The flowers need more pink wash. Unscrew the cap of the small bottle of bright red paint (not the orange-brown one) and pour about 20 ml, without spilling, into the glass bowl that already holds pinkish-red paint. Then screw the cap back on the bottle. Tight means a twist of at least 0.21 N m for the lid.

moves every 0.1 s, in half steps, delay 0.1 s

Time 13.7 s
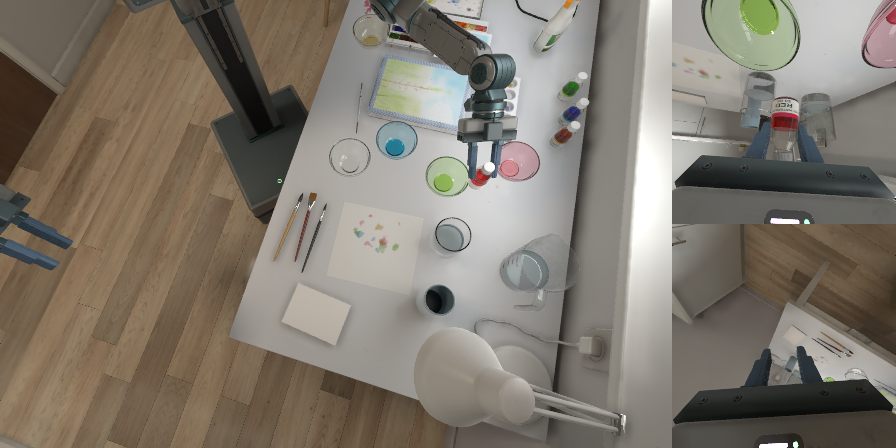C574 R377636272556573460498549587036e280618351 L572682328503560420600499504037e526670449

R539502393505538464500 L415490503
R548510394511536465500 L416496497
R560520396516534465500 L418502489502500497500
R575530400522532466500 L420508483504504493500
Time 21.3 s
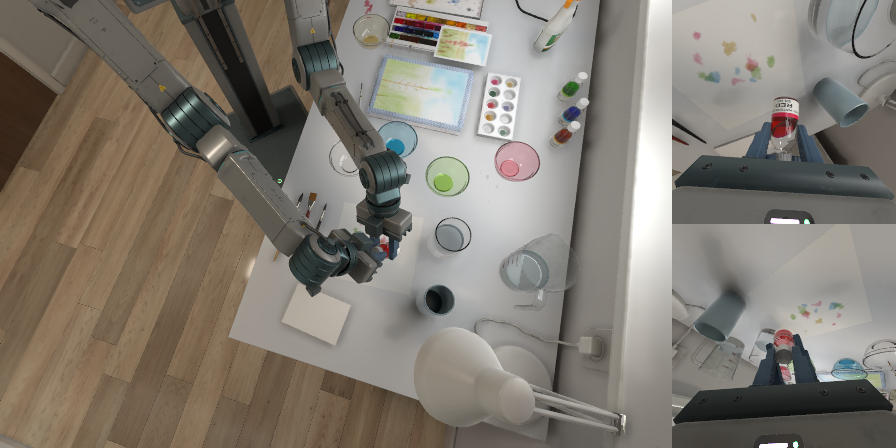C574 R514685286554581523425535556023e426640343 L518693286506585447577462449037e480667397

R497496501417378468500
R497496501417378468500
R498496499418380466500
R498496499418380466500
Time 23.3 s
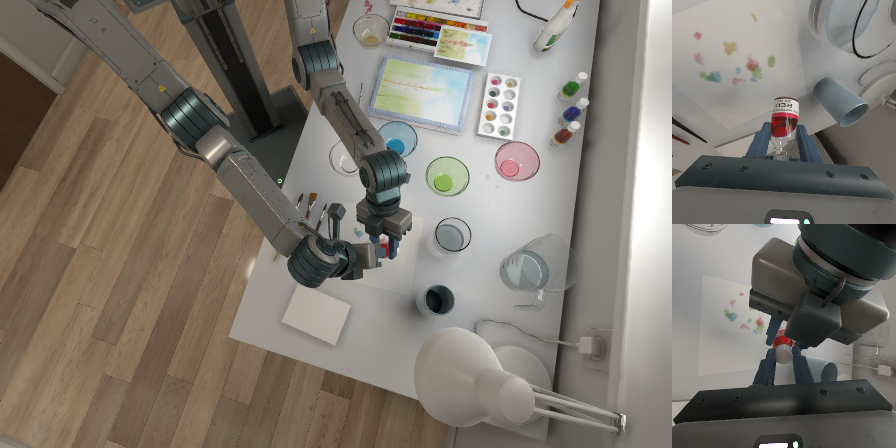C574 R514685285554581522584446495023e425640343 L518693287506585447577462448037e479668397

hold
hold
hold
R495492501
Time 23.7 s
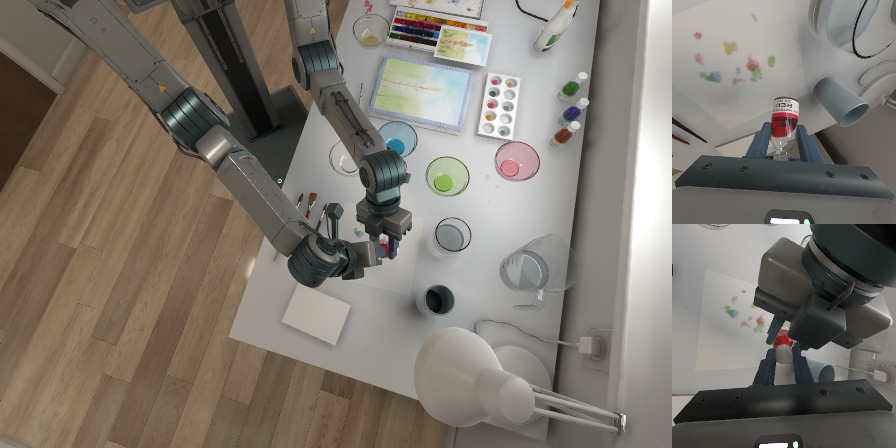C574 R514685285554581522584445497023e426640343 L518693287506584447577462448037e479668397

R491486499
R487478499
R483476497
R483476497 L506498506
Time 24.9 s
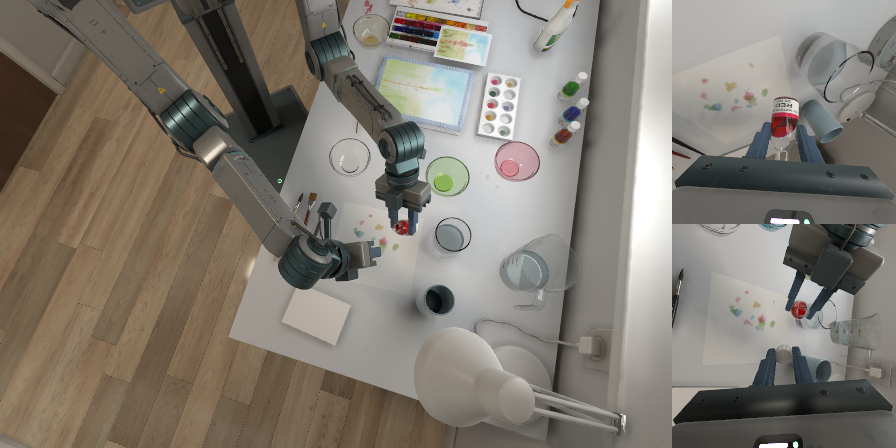C574 R511680284554581522584445497023e424641343 L532693302510580441579458455037e486675410

L582478625472480493500
L588478623470478492500
L595478618470476492500
L605478610471476490500
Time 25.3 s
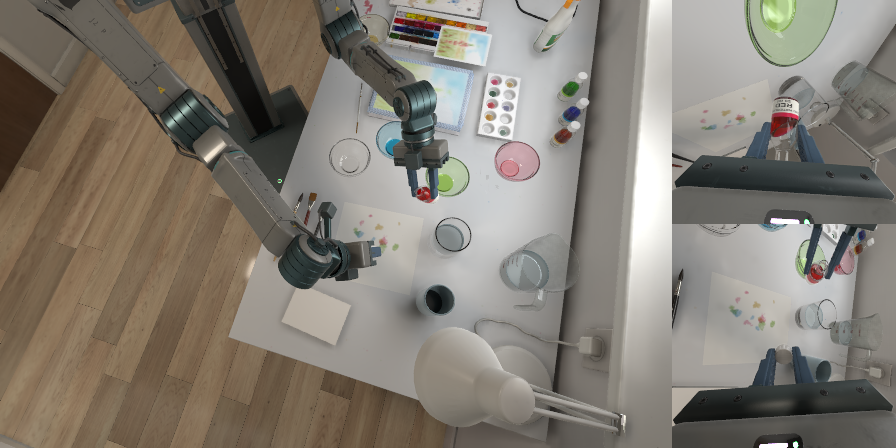C574 R511680284554581522584445497023e424641343 L545690322520570432581449471037e495681433

L614480601473476487500
L625482591478480482500
L634486580484482477500
L641492568491488472500
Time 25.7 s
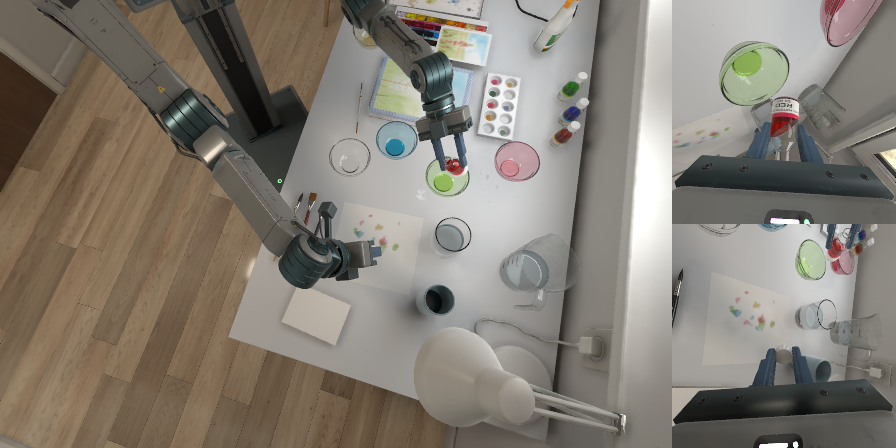C574 R511680285554581522584445497023e424641343 L567688339535557426579439491037e512678461

L645498557499490467500
L648502544507494465500
L651508535515498462500
L651512523519500463500
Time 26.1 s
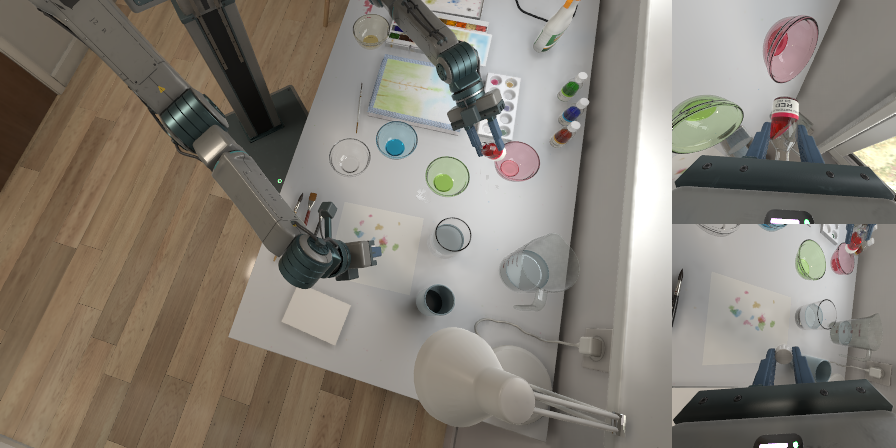C574 R511680285554581522584445497023e424641343 L590689347547551428567426492037e524672467

L649516515523502465500
L637520511523502469500
L622522506521504475500
L600524507517502480500
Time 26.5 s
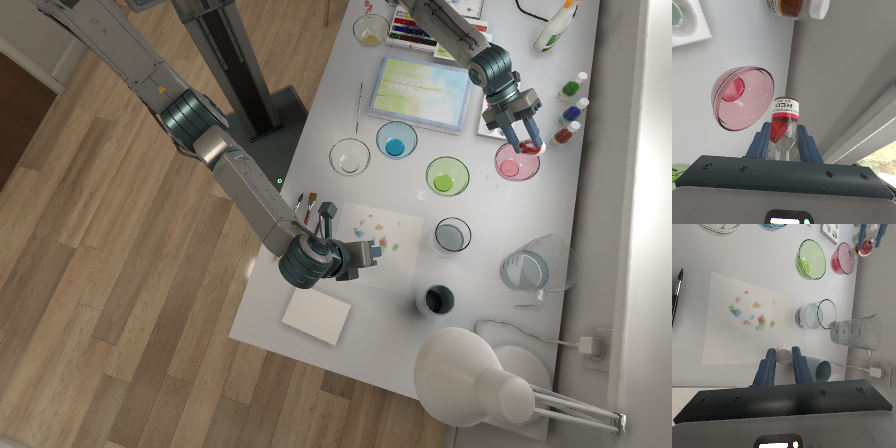C574 R511680284554581522584445497023e424641343 L613692349555550433553417482037e531667461

L578522509513502486500
L552518510508502491500
L533512510
L517506507
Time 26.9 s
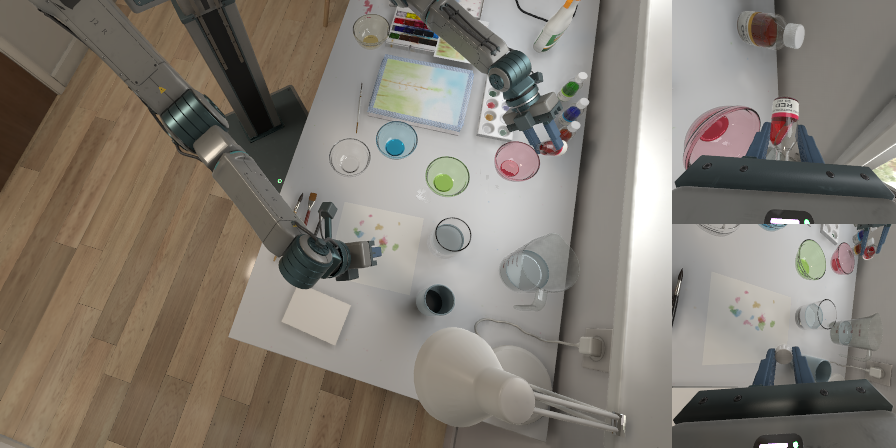C574 R511680284554581522584445497023e424641343 L624696350557550435548415477037e534664456

hold
R497496501
L497496501
hold
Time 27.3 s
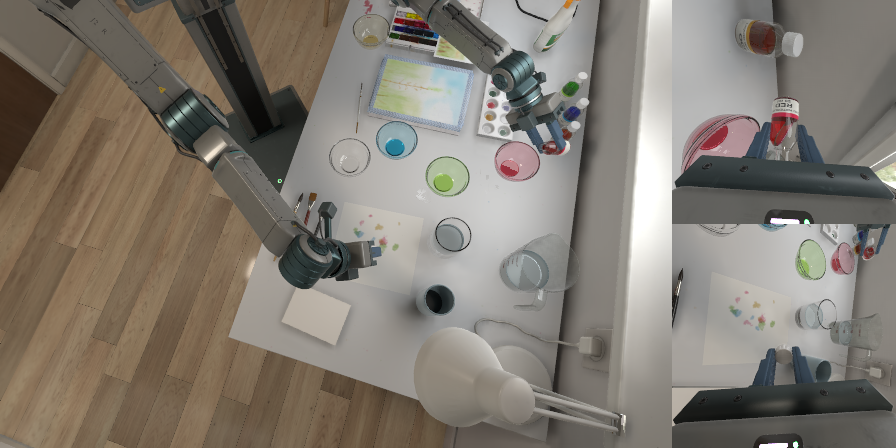C574 R511680284554581522584445497023e424641343 L625697351557550435548415476037e535664456

hold
hold
hold
R495496501 L496494500
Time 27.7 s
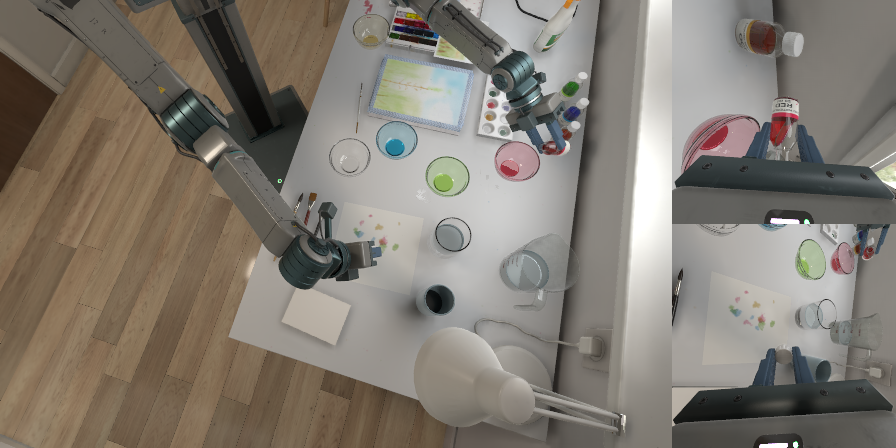C574 R511680284554581522584445497023e424641343 L625697351557550435548415476037e535664456

hold
R495496501
hold
hold
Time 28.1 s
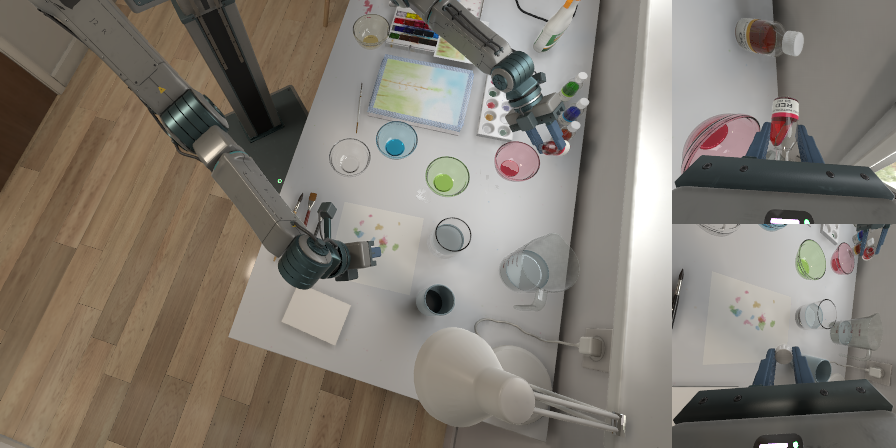C574 R511680284554581522584445497023e424641343 L625697351557550435548415476037e535664456

L497498501504504493500
L497500501509508489500
L500504500516514481500
L501504498521518475500
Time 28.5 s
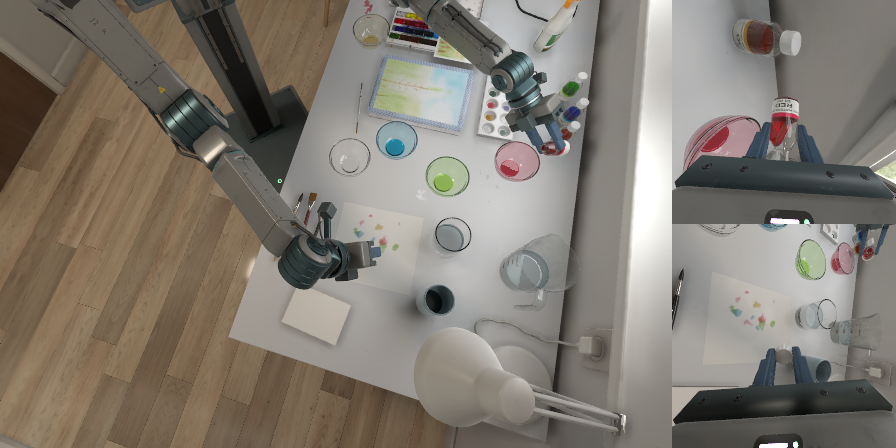C574 R511680284554581522584445497023e424641343 L625697350557550435543414471037e535664455

L502504497526522471500
L502504497527522469500
L502502497525520473500
L499500497520518477500
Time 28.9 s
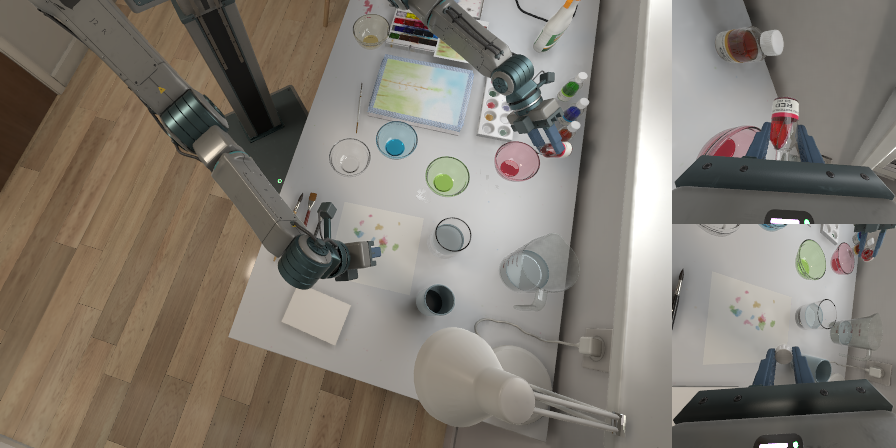C574 R511680284554581522584445497023e424641343 L626698350558550435527414457037e534664454

L498498499515514483500
L498498499510510487500
L498496499509508489500
L498496499508506491500
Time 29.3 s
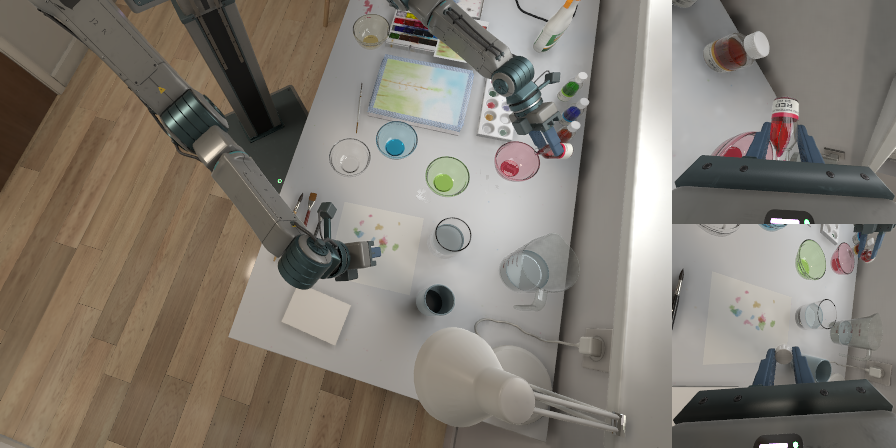C574 R511680284554581522584445497023e424641343 L626699349557550435516416448037e534664453

L498496499508506491500
L497496498507506492500
L497496498507506492500
L497496498507506492500
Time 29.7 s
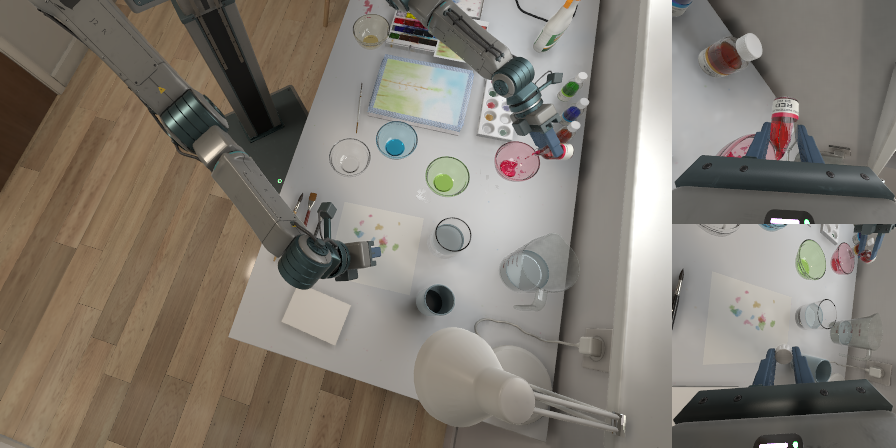C574 R511680284554581522584445497023e424641343 L626699349557550435510418444037e534664453

L497496501507506492500
L497496501505506491500
L497496501506506490500
L497496498508506491500
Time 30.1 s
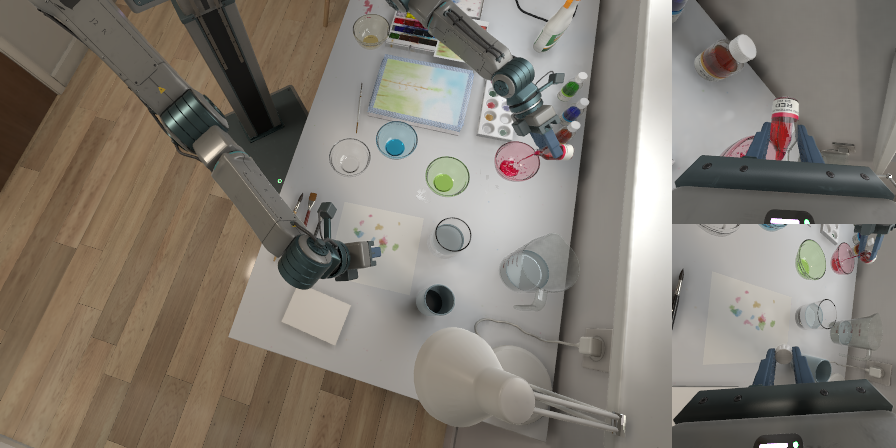C574 R511680284554581522584445497023e424641343 L626699349557550435504419441037e534664452

L497496498508506491500
L497494498507506492500
L497494498507506492500
L497494498508506491500
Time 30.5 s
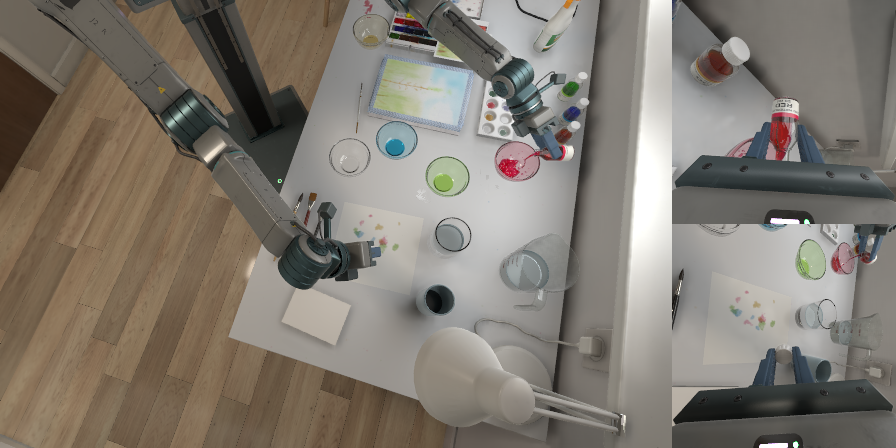C574 R511680284554581522584445497023e424641343 L626699348558550436499422438037e534665452

L497494498508506491500
L496496500508506491500
L497496501
hold
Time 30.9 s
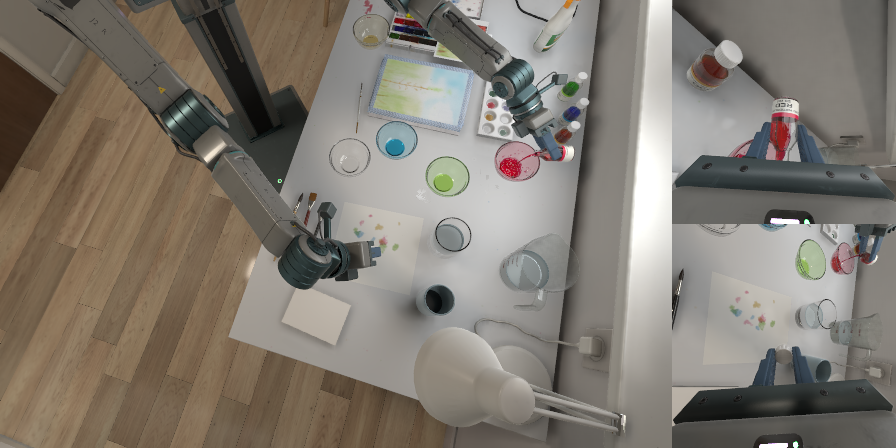C574 R511680284554581522584445497023e424641343 L626699348558550436493425434036e534665451

L497496501501502498500
hold
hold
hold
